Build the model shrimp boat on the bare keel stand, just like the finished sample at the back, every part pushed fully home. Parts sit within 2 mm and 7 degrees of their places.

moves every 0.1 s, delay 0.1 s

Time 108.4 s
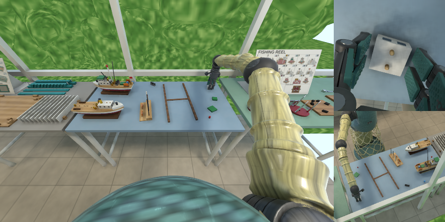C545 R601645478500600500513500599060e597555362

hold
hold
R499499500500500500460
R499500500500500500460
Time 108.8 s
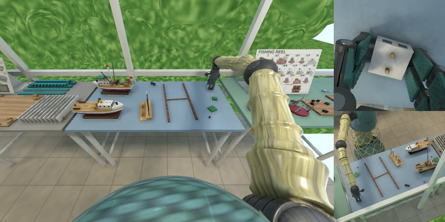C545 R602646478500600500513500599060e598557362

R499500500500500500460
R499499500500500500460
R500499499500500500490
R500499499500500500490
R500499500500500500490
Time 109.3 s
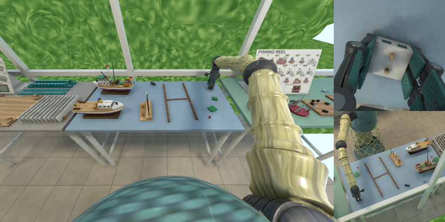C545 R602646478500600500513500599045e598557362

R499499500
hold
hold
hold
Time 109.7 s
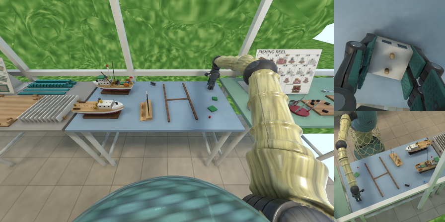C545 R602646478500600500513500599046e598557362

R490490499
R478480499500499500500
R464478496
R453483492500499500500
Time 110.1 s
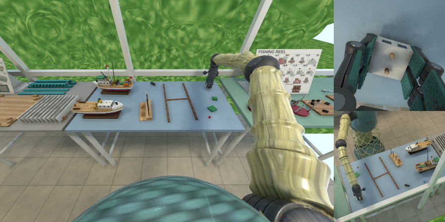C545 R593640478500600500513500599046e596550362

R449487490
R448488489
R448488487e490479497
R448488486500499500500
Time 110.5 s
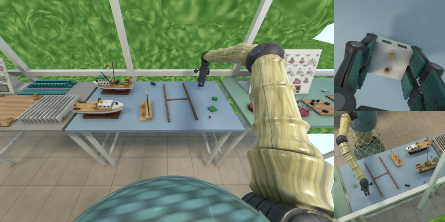C545 R570635473500600500512500599046e591539360

R450489485
R449489484499499501500
R449489484
R450489483500499500500
